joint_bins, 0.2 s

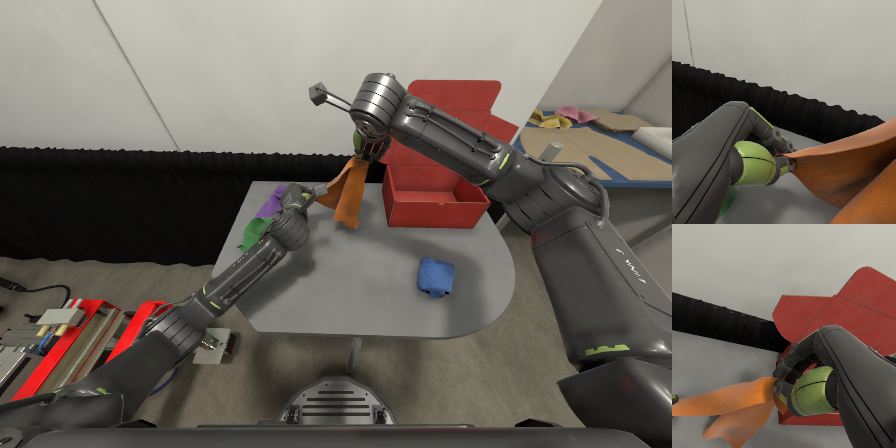R joints 86 21 -69 94 41 -96 85, 593 -58 1059, 20 14 -97, 92 -37 13, 0, tips 16 46 122, 21 58 125, 4 55 124, -12 54 122, -28 55 109. L joints 34 19 -46 105 -17 -69 104, 603 67 923, 64 -43 -64, -71 -64 -28, 0, tips 16 -44 125, 23 -52 126, 3 -44 124, -13 -46 122, -28 -49 110. Torso joints 393. Base. Head 0 48. Camera 102 0 1360, 67 0 -74, 0 -100 0

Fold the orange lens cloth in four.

126 138 129 140 130 136 115 0 128 128 128 128 128 128 128 128 128 128 128 128 128 128 128 135 140 127 139 150 125 106 0 128 128 128 128 128 128 128 128 128 128 128 128 128 128 128 128 128 128 128 128 128
